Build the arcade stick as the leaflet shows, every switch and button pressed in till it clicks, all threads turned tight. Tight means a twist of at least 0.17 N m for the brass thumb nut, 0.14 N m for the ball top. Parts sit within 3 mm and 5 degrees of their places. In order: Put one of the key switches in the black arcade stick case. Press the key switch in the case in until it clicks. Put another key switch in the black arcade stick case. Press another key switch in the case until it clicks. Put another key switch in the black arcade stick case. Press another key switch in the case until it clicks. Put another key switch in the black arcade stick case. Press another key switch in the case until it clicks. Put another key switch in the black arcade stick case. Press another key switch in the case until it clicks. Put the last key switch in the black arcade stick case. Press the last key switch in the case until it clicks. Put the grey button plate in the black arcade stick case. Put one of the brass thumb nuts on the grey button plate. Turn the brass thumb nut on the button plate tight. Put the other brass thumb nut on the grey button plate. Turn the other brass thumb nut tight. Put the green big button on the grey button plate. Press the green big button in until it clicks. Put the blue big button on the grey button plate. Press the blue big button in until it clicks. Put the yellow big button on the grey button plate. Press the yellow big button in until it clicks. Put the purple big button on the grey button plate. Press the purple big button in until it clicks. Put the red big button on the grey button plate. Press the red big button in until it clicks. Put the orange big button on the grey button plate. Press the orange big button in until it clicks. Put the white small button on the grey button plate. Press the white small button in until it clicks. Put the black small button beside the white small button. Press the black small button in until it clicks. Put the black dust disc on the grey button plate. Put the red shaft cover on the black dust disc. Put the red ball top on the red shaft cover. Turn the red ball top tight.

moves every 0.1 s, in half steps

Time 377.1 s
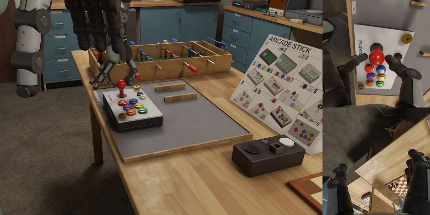C526 R479525327501600499524500597126t500425645i523574647m500574647r477574647e411438297 L468603507501600503587497549037t500529645i523399631m500474647r477403634e432491557

L500498500498384500500r500496497
L500500498498386500500r500496497
L498500498500386500500r500496497
L498498498500384500500
L500498500500384500500
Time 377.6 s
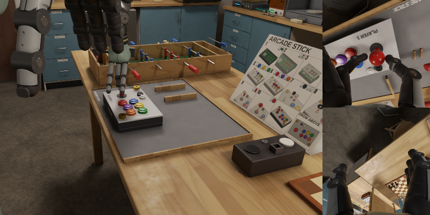C526 R479525327501600499524500597126t500425645i523574647m500574647r477574647e411438297 L469603507501600503496497600037t500529645i523398630m500474647r477399630e432492557

L500498500500386500500
L498498500500384500500r500498498
L498498500500386500500
L498498500500386500500
L498498500498384500500
